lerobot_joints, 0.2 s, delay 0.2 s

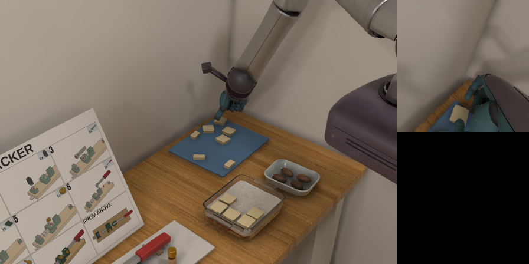R joints 10 82 15 79 54 -35 -6, 664 -48 39, 29 19 -94, 52 -85 -1, 22, tips 17 21 107, 17 73 108, 6 43 74, -10 40 66, -21 39 59. Torso joints 932. Camera -405 953 935, 63 -54 -55, -64 -77 3
{"j1.pos": 10.5, "j2.pos": 81.6, "j3.pos": 14.7, "j4.pos": 78.9, "j5.pos": 53.5, "j6.pos": -34.7, "j7.pos": -6.4, "grip.pos": 23, "thumb_x.pos": 16.8, "thumb_y.pos": 21.1, "thumb_z.pos": 106.8, "index_x.pos": 16.6, "index_y.pos": 73.2, "index_z.pos": 107.5, "middle_x.pos": 6.1, "middle_y.pos": 43.3, "middle_z.pos": 73.8, "ring_x.pos": -10.2, "ring_y.pos": 39.8, "ring_z.pos": 65.9, "little_x.pos": -21.3, "little_y.pos": 39.2, "little_z.pos": 59.3, "t1.pos": 932.5}

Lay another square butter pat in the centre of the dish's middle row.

{"j1.pos": 9.8, "j2.pos": 84.0, "j3.pos": 14.6, "j4.pos": 76.6, "j5.pos": 54.2, "j6.pos": -36.0, "j7.pos": -5.7, "grip.pos": 23, "thumb_x.pos": 16.9, "thumb_y.pos": 20.9, "thumb_z.pos": 106.8, "index_x.pos": 16.6, "index_y.pos": 73.3, "index_z.pos": 107.5, "middle_x.pos": 6.1, "middle_y.pos": 43.8, "middle_z.pos": 73.4, "ring_x.pos": -10.3, "ring_y.pos": 39.8, "ring_z.pos": 65.7, "little_x.pos": -21.0, "little_y.pos": 39.1, "little_z.pos": 59.3, "t1.pos": 932.5}
